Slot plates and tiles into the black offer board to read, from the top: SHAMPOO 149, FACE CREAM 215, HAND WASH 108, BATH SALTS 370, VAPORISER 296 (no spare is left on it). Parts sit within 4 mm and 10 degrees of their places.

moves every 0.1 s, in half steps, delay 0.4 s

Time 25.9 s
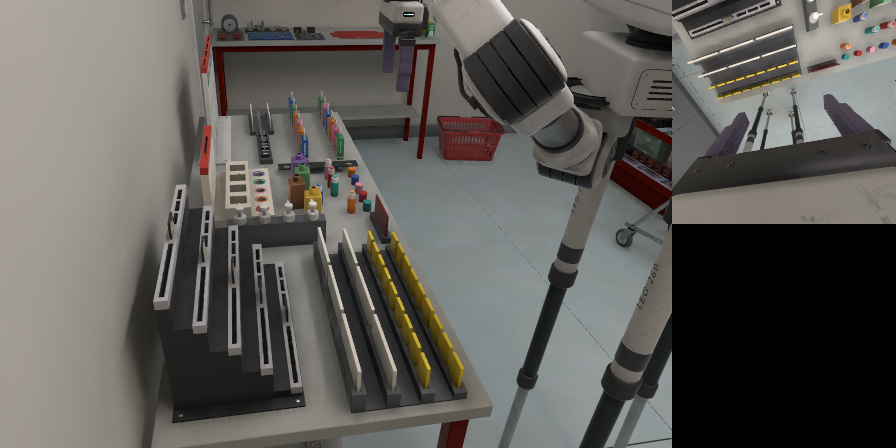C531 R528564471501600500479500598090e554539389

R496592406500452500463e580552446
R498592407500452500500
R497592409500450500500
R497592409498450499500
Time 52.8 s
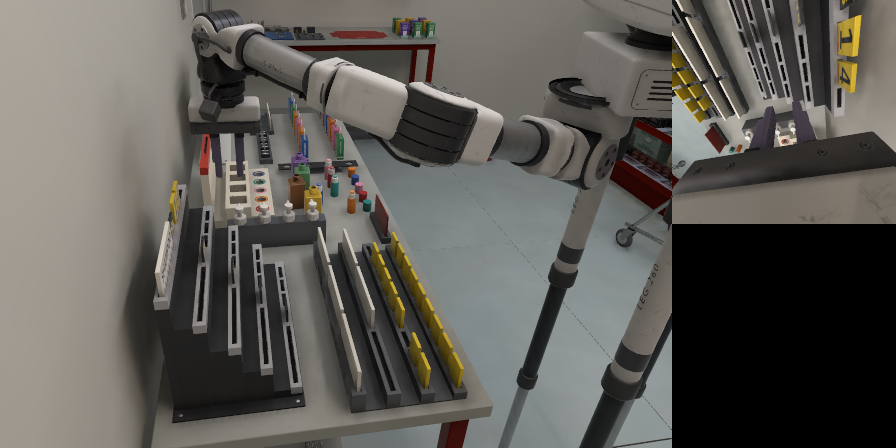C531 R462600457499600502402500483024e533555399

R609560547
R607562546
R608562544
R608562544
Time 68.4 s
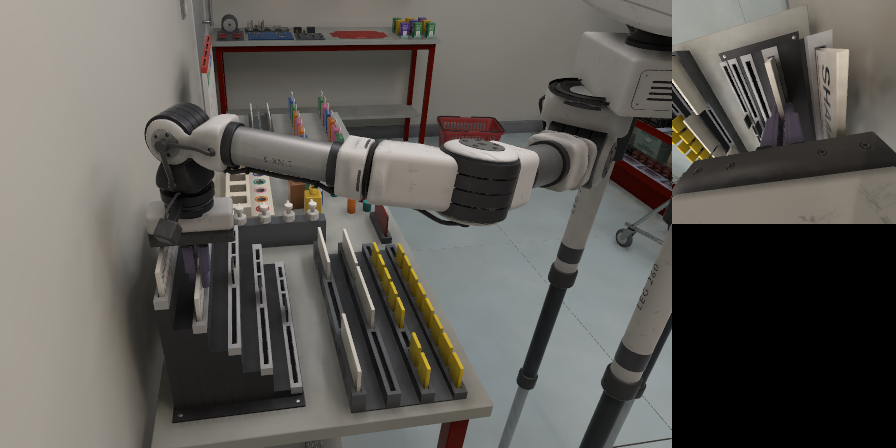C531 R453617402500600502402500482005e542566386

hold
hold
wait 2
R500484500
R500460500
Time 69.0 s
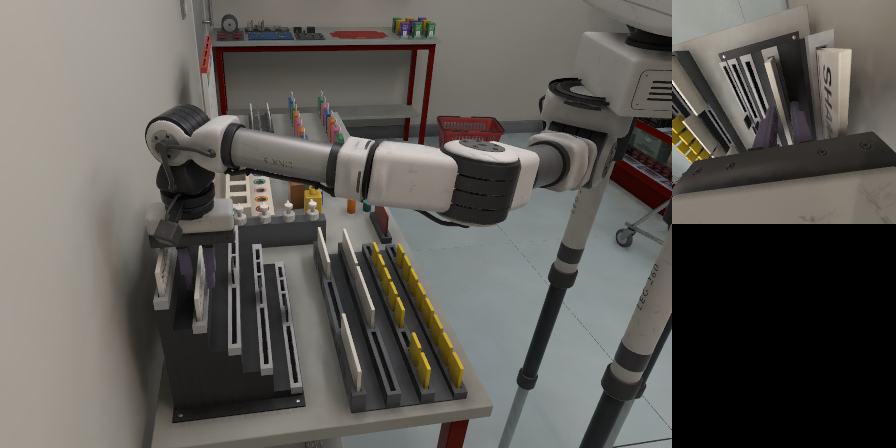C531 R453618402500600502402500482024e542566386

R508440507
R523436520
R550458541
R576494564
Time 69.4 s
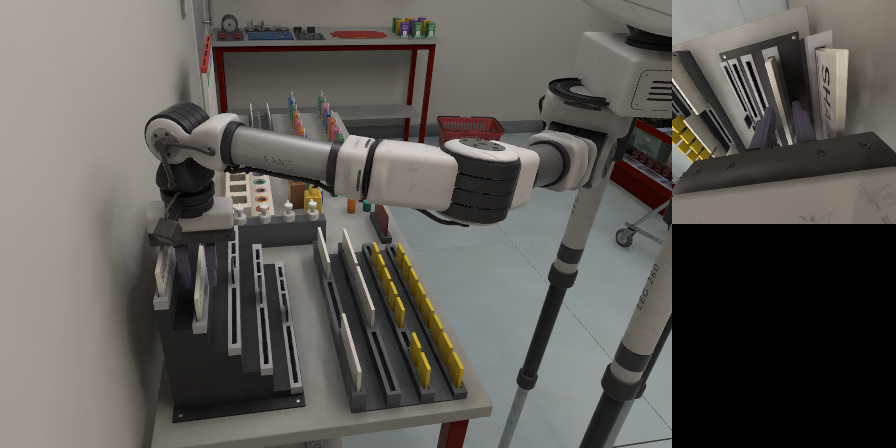C531 R453614402500600502402500483024e542564387

R595526578
R601540584
R603546585502500501500
R601548584
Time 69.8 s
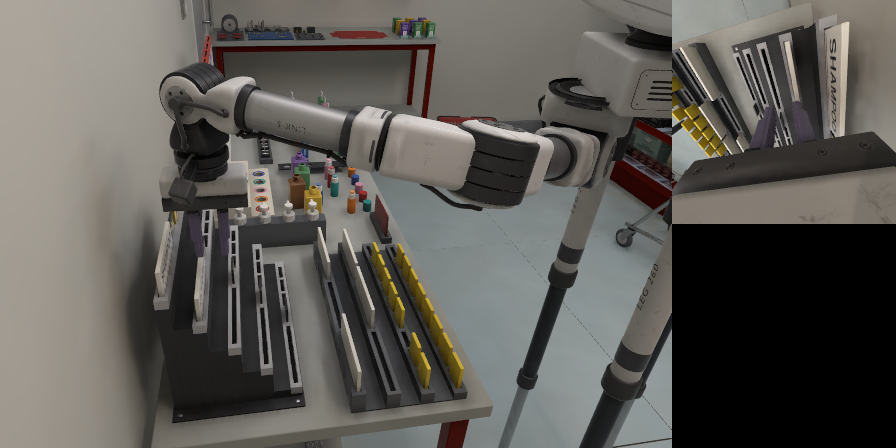C531 R462606410500600501402500483024e548559383

R601550584
R599552584
R599554584
R598556581
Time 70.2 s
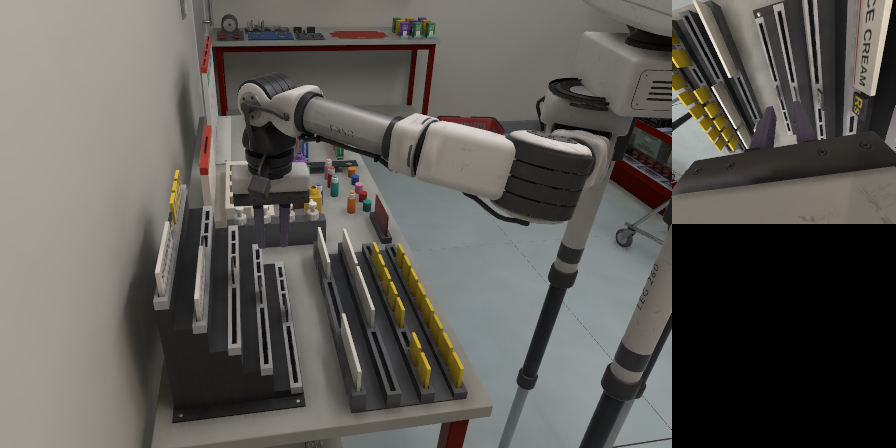C531 R483615426499600501402499483024e558560376

R598558581
R596562581
R588560574
R574556563
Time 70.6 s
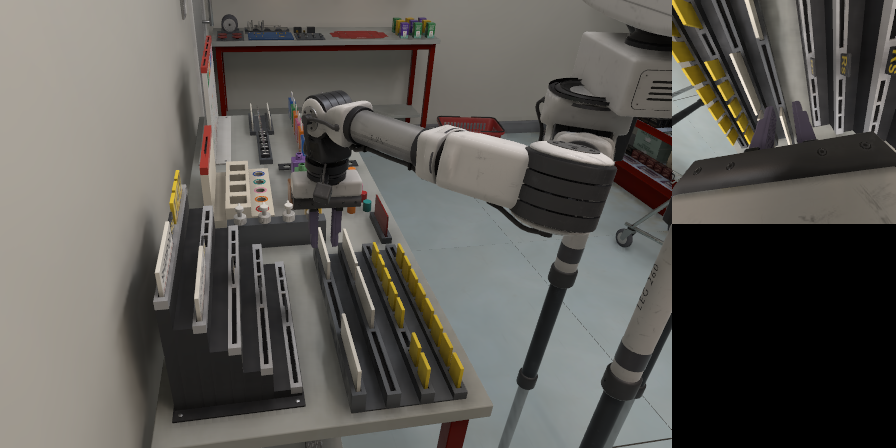C531 R503625442499600500402499482024e561561373

R556548547
R540544534
R524536518
R510524507
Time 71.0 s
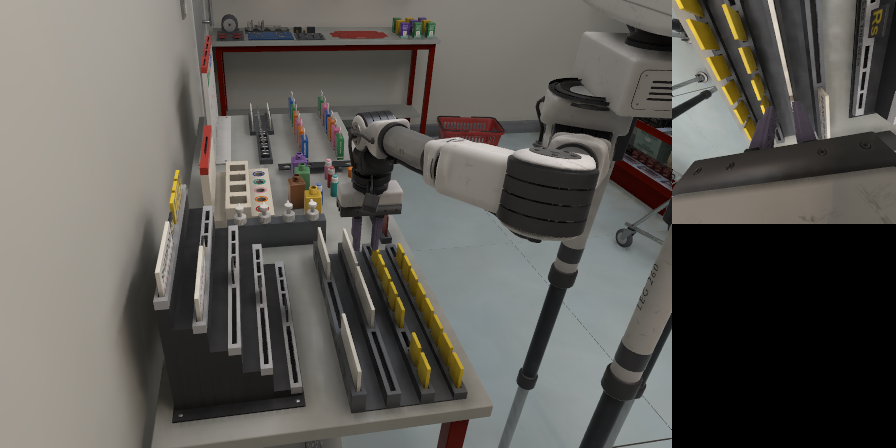C531 R521638457499600500402499482024e556564376

R502514501
hold
hold
hold
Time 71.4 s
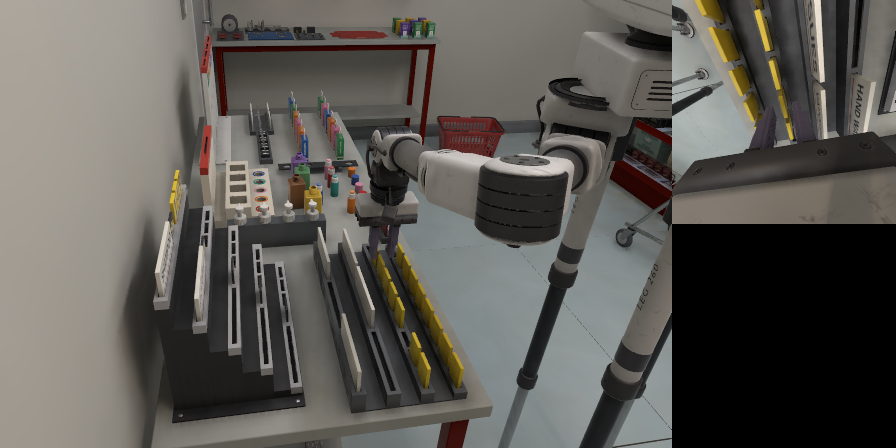C531 R526645462500600500402500482024e552567377

R499518502501500498500
R499536502
R499536502
R500524500
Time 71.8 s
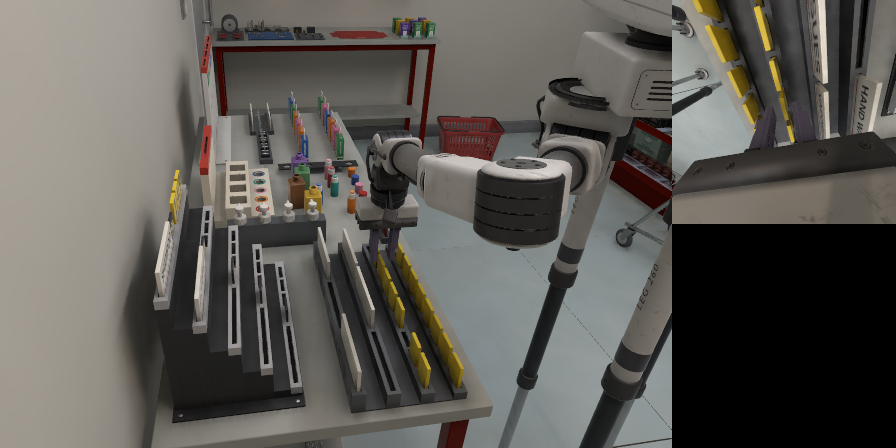C531 R526646462500600500402500482024e552568377

R500512500
hold
hold
R500500500500500500476
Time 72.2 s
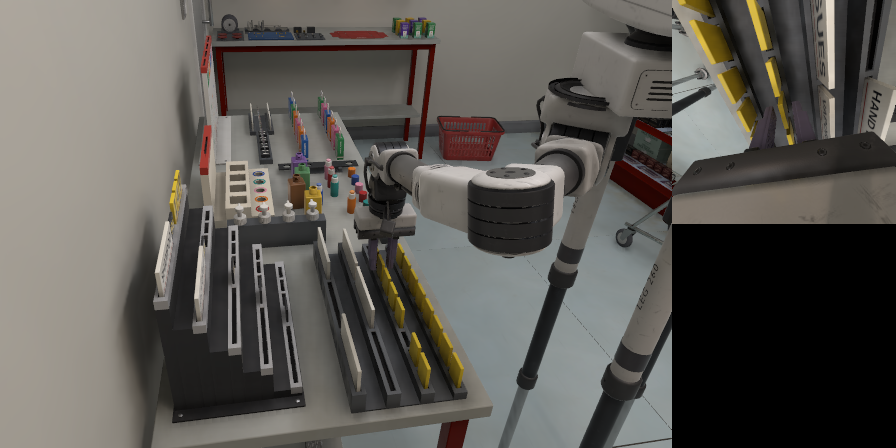C531 R526652462501600501402501482024e551571378

hold
hold
hold
hold
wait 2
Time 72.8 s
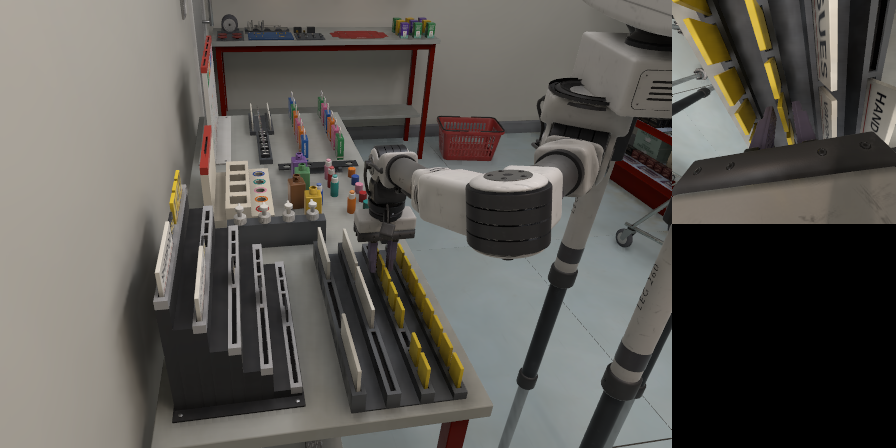C531 R526653462500600501402501482024e550571378

hold
R500476500
R496452499e509482499
R478430491
R455422484
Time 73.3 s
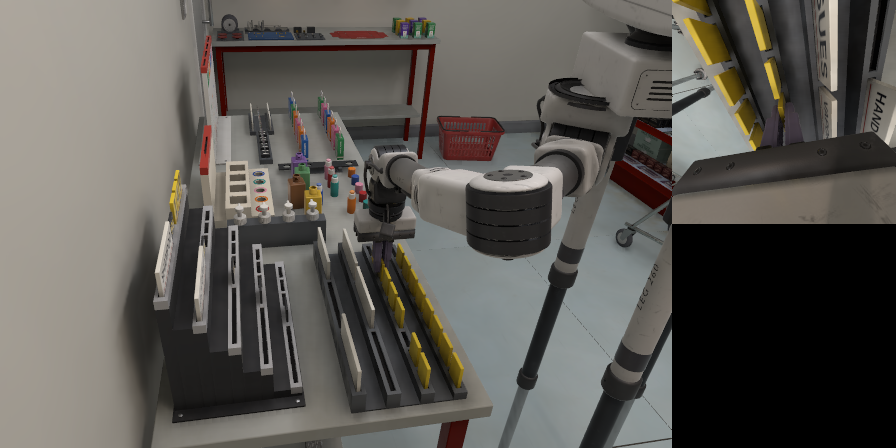C531 R526653462500600501402501482005e550571378

R424418474
R405422470
R389428465
R386434464
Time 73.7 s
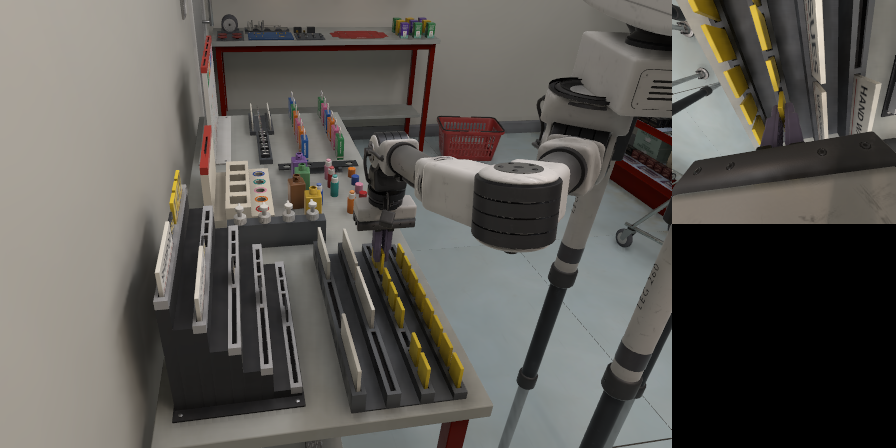C531 R523642461500600501402501482005e553566377

R382438461
R380444460
R377448459
R377454459
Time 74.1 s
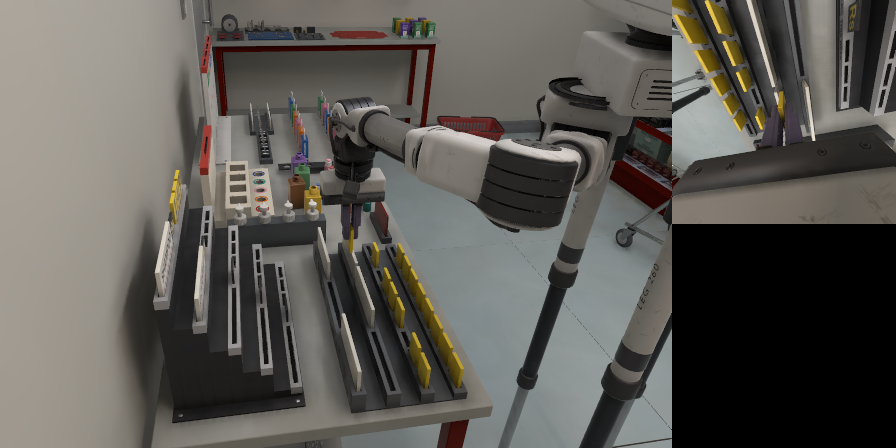C531 R504626455501600502402501482005e552561379

R375458458
R377464459
R388474463
R405484470
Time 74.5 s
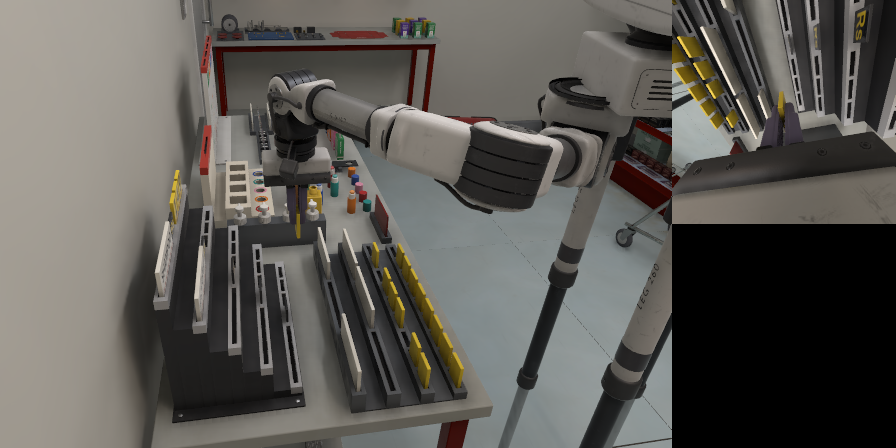C531 R479615447501600502402502483005e544559386

R428500477
R449514484
R474524490499500502500
R490524497
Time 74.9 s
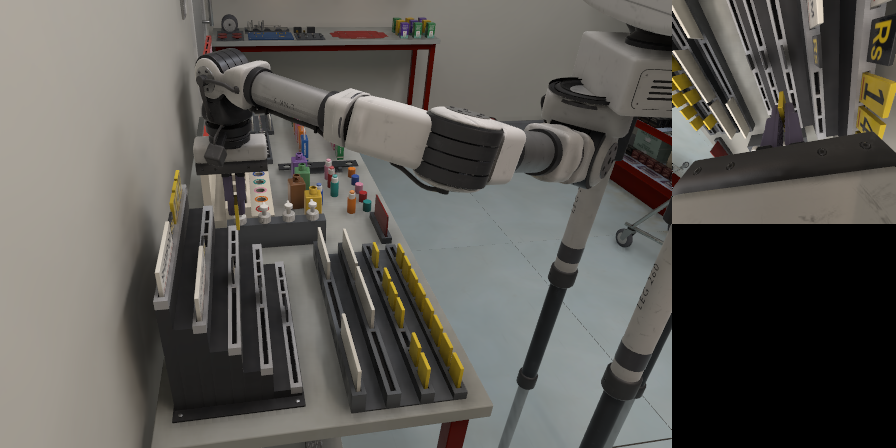C531 R456608439501600503402502483005e533559398

R498518499
R500512500
hold
R500504500
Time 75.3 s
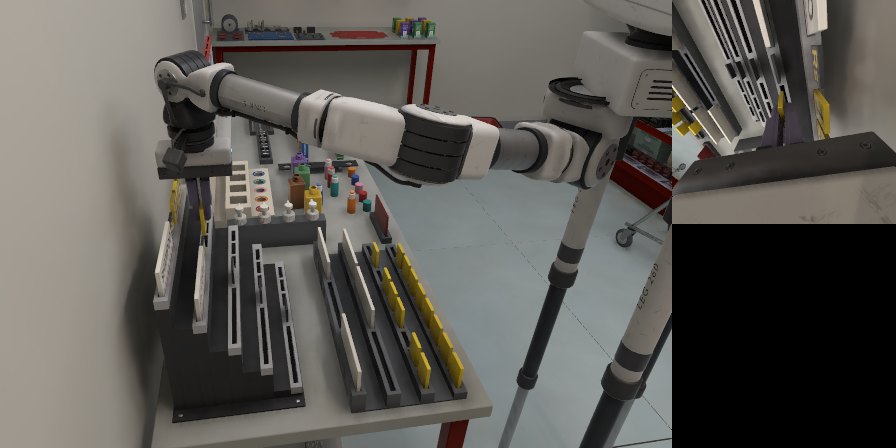C531 R447610437500600503401501483005e530562402

R500502500
hold
hold
R503504499
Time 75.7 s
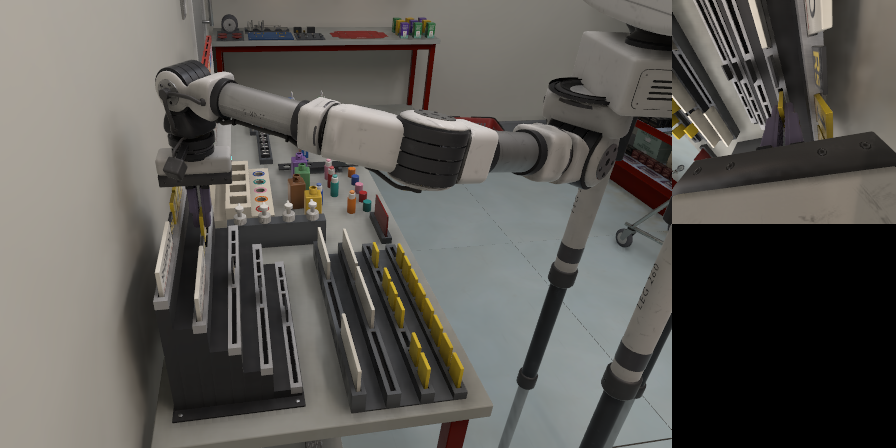C531 R447612437500600503402501483005e530562401

R503508499
R502514501
R499516502
R500518500
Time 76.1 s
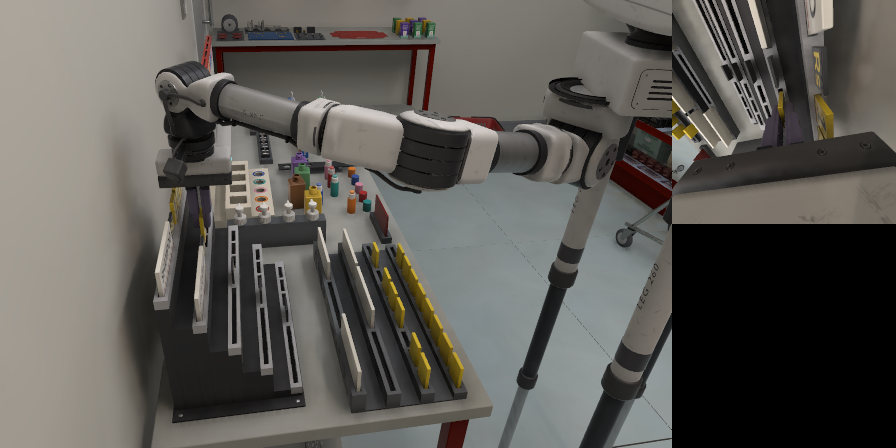C531 R447613437500600503402501483005e530563401

R500516500
R500510500
hold
hold
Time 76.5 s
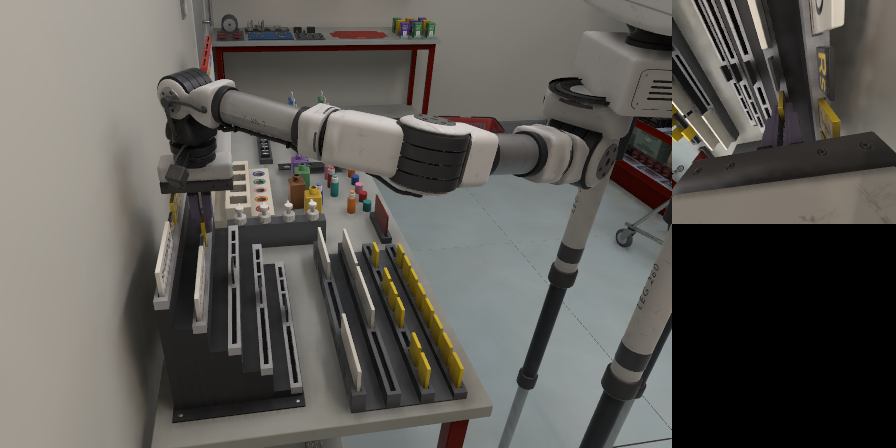C531 R447616437500600503402501483005e530564401

R500504500500500500519
hold
hold
hold
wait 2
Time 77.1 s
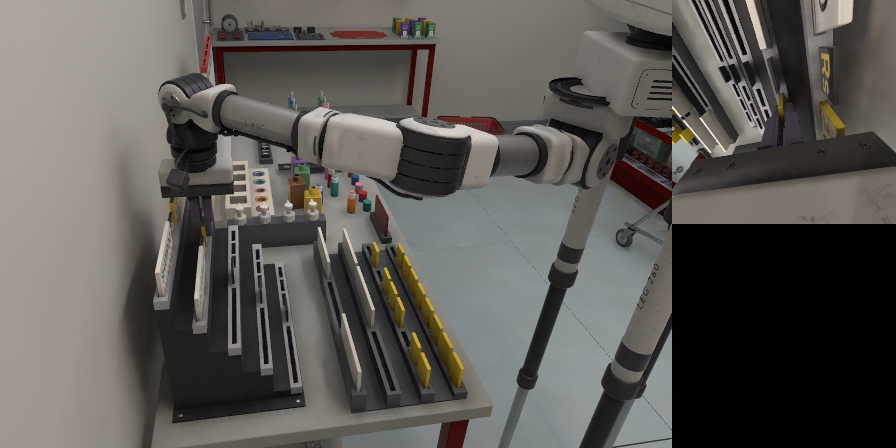C531 R447617437500600502402500483005e530564400

R500488500
R500470500
R500454500
R500450500
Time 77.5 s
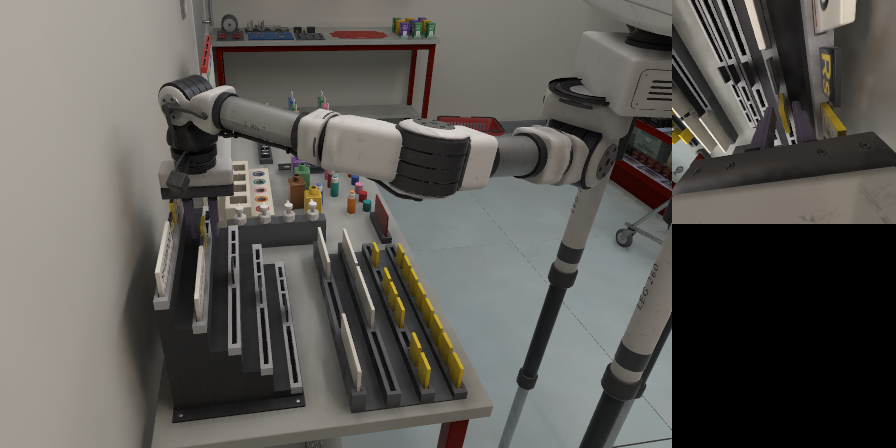C531 R447617437500600502402500483024e530565400

R500462500
R500480500
hold
hold
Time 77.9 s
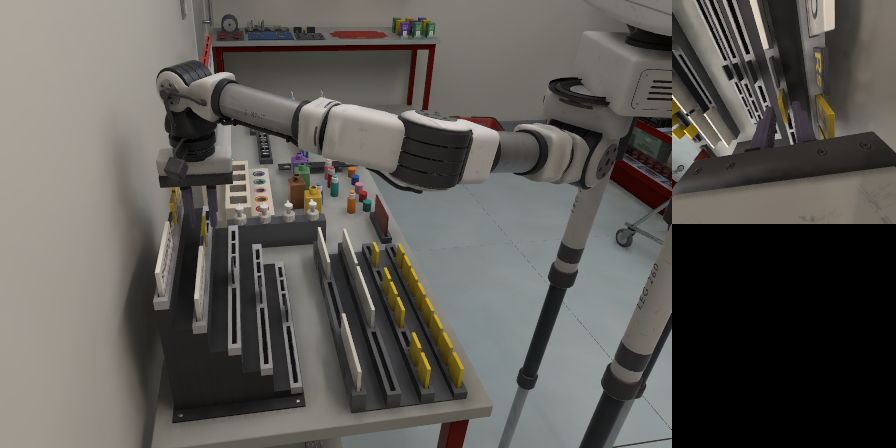C531 R447610437500600503402500483024e530561401

hold
hold
hold
B497498500
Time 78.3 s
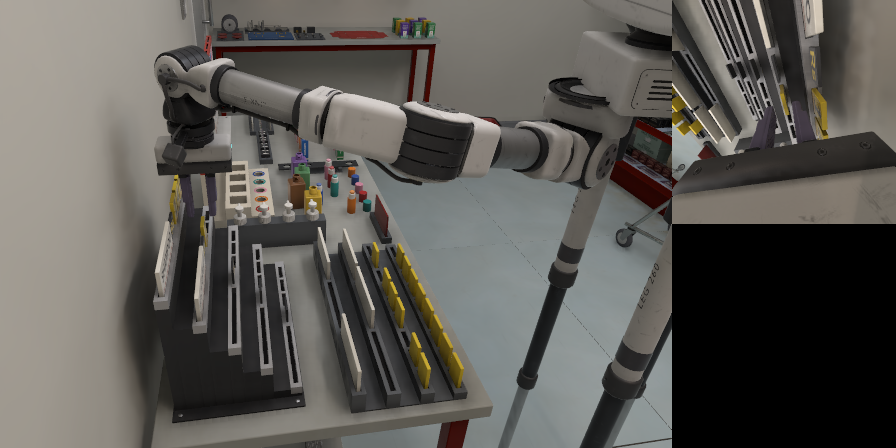C531 R447607437500600503401500483024e530560402

B489491500
B478481499
R503496503 B470474499
B469474499
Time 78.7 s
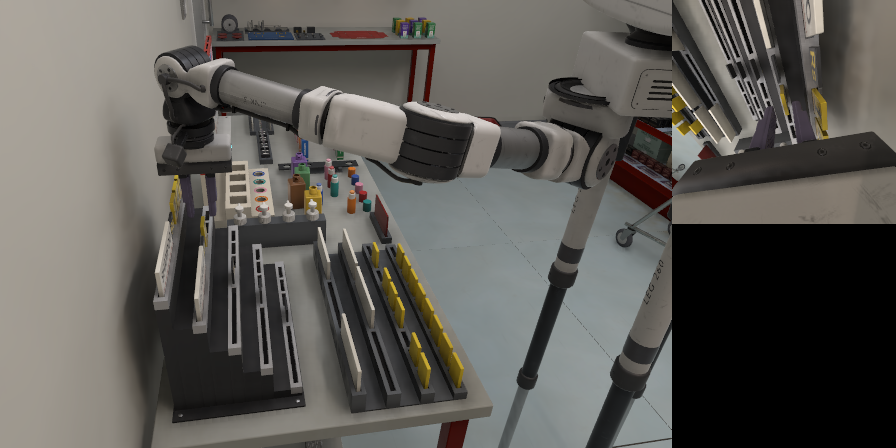C531 R447607437500600503402501483024e530560402

B477480499
B489490500
hold
hold
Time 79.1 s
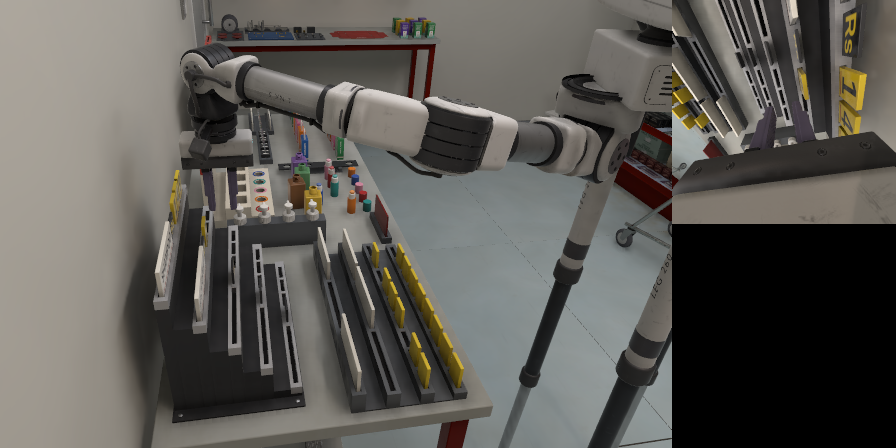C531 R459607446500600502401500483024e541560411

hold
hold
hold
hold
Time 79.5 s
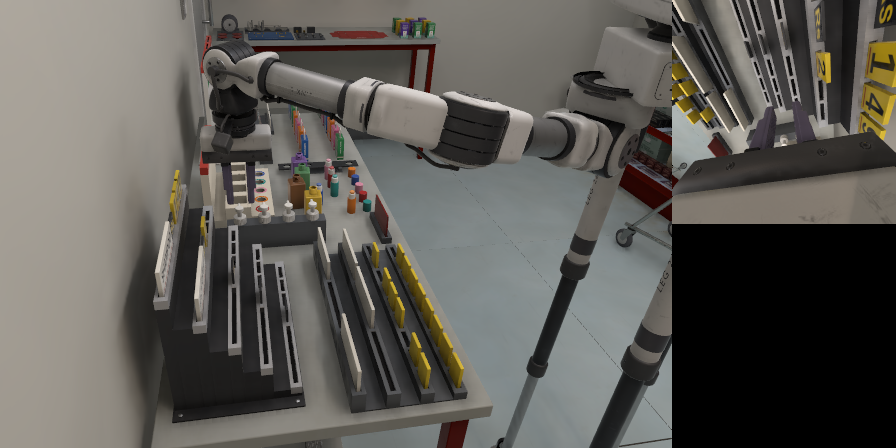C531 R461607448500600503401501483024e544560413

hold
hold
R526508498
R554518494
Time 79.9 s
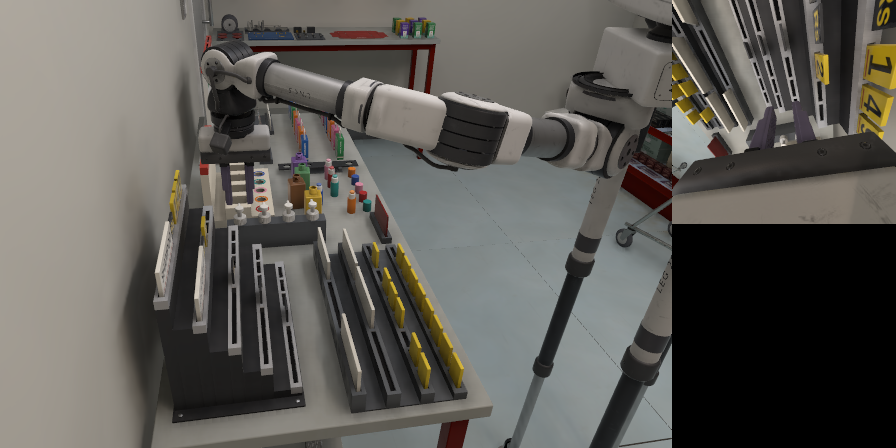C531 R461607448500600503401501483024e544560413

R583528489
R602534488
R619542487
R628546486
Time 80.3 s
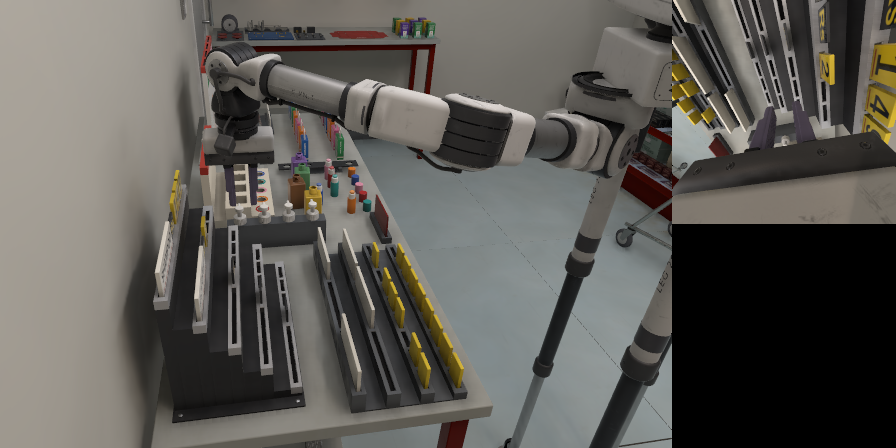C531 R466609447500600502401500483024e547560408

R633548485
R633550485
R631554485499500497500
R626558485
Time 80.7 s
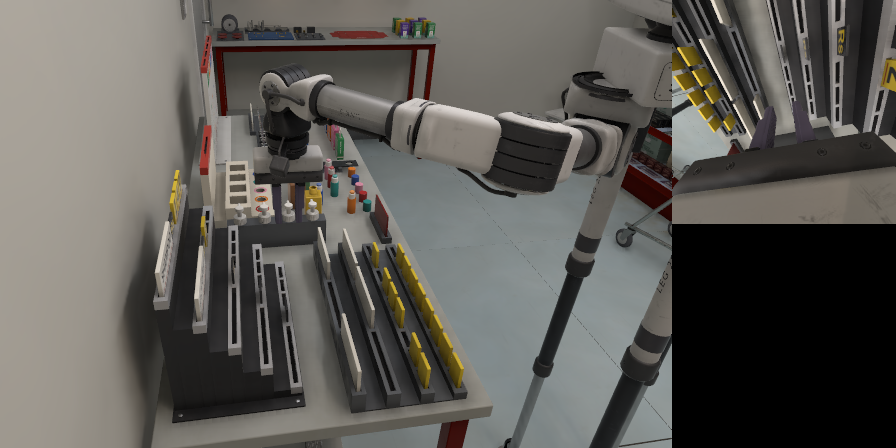C531 R489617444499600502401500483024e563561392

R612556489
R591552491
R563546493
R541544496
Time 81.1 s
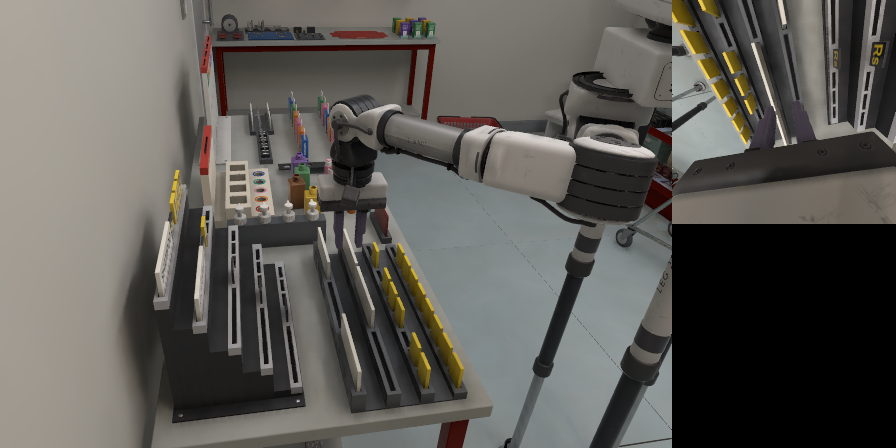C531 R515628441500600501402500483024e582563381

R520534498500500500500
R508524501
R502514501
R500508500
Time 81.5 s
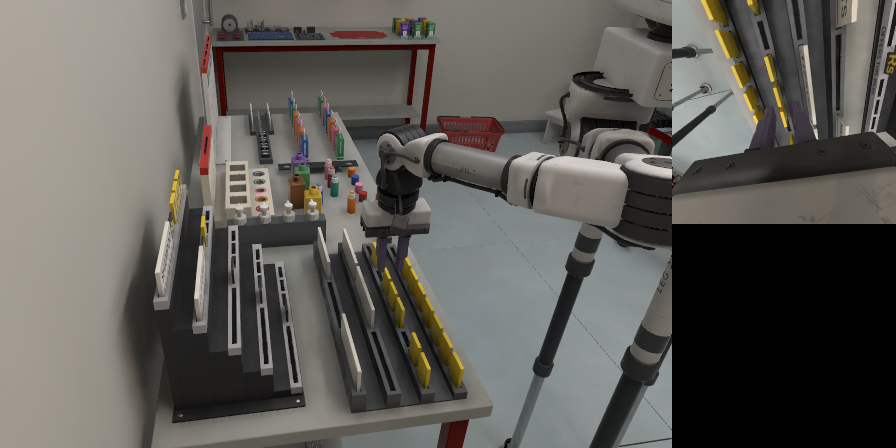C531 R529638439500600501402500482024e593567376

R498504499
hold
hold
hold
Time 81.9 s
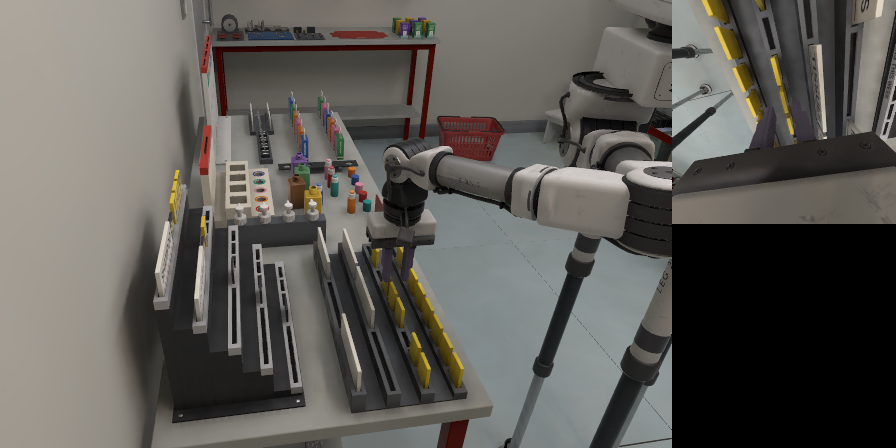C531 R531642439500600500402500482024e593569376

R500514500
R498528499
R500540500
R500544500
R502536501
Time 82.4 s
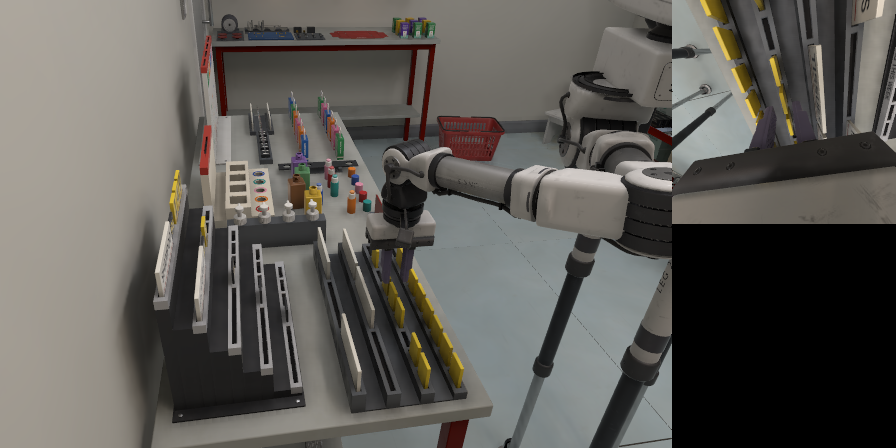C531 R530643439500600500402500482024e593569376

R500524500
R500512500
hold
hold
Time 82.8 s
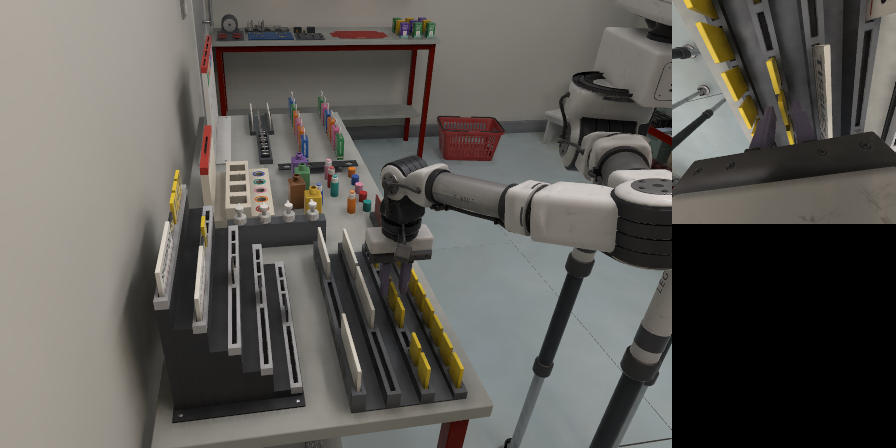C531 R530651439500600500402500482024e591573376

R500500500500500500476
hold
hold
hold
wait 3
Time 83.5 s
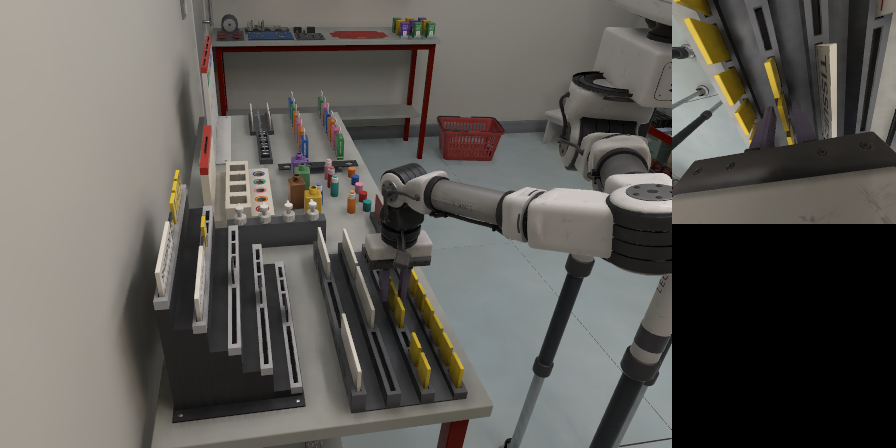C531 R530653439500600500402500482024e591574376

hold
hold
hold
R500480500
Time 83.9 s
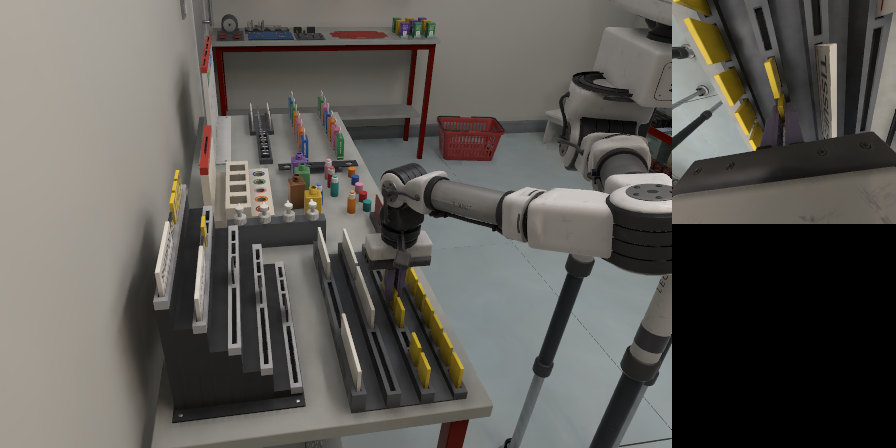C531 R530653439500600500402500482005e591574376

R496456499
R481436500
R461428504
R434424511
R414424513
R399430514
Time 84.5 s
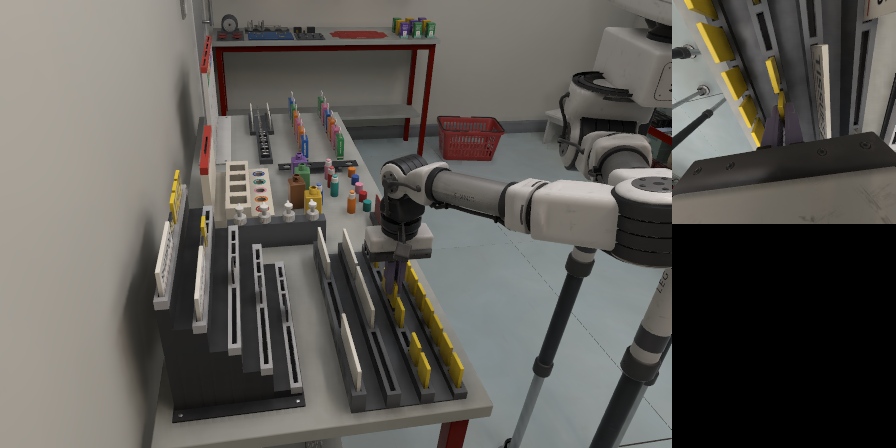C531 R529645439500600500402500482005e591570376

R395436515
R391442514
R389446513
R387450513
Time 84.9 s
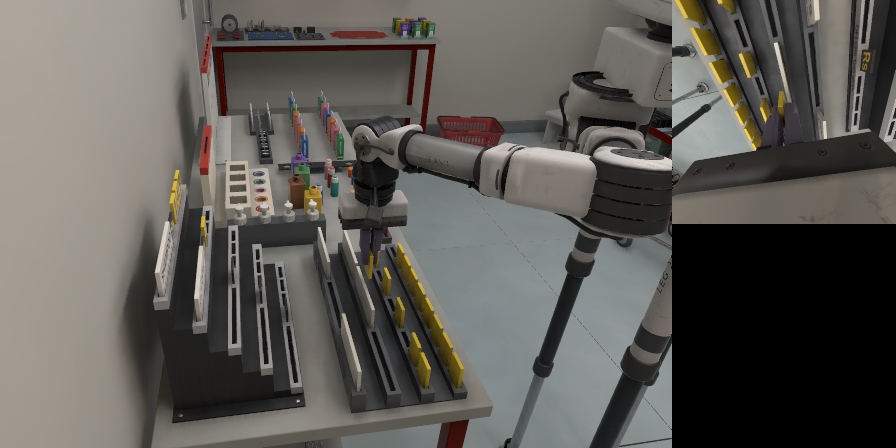C531 R513629442500600501402501483005e580564381

R384452514
R383456511
R384460509
R382464509499498502500
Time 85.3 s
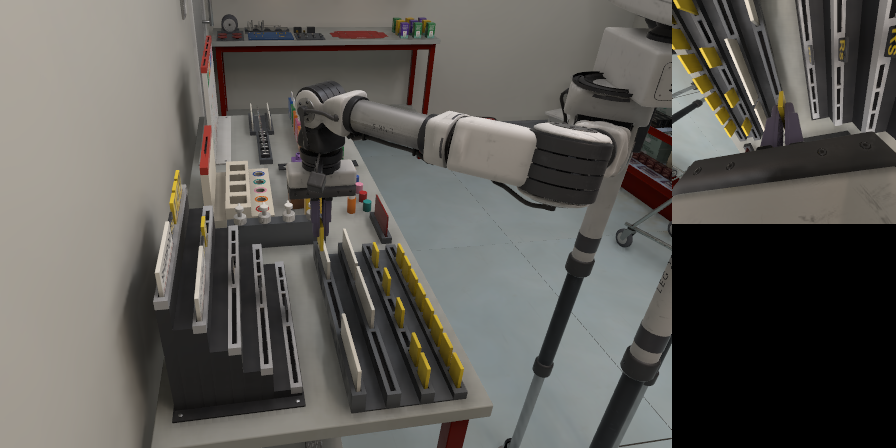C531 R491618445501600501402501483005e563560392

R381468506
R392476502
R409486496
R433500493
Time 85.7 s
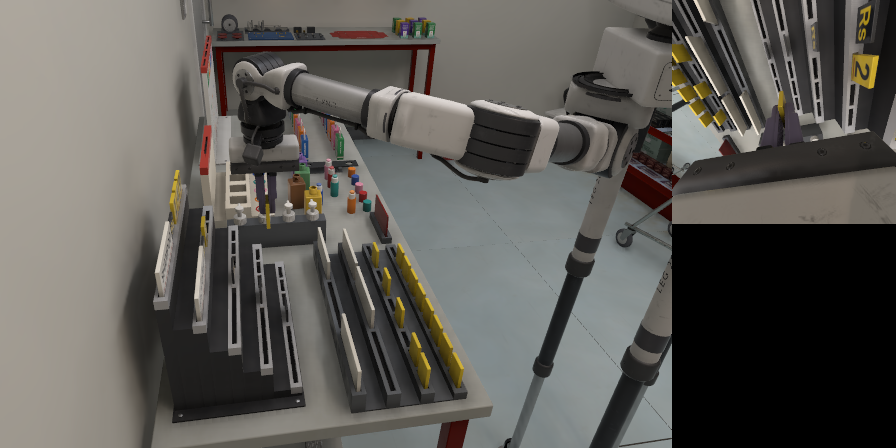C531 R467609448501600502402501482005e547559408

R452514491
R475522492
R491522495
R499518497
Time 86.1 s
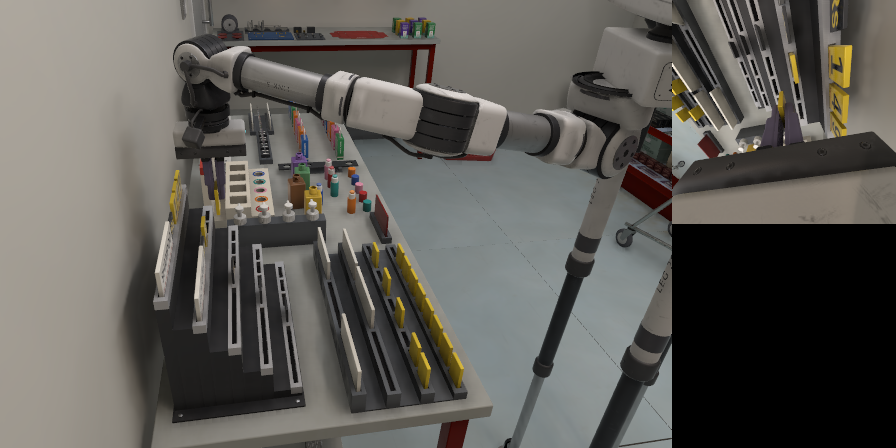C531 R448605448500600503402501482005e535561428

R501512498
R500508500
hold
R500502500
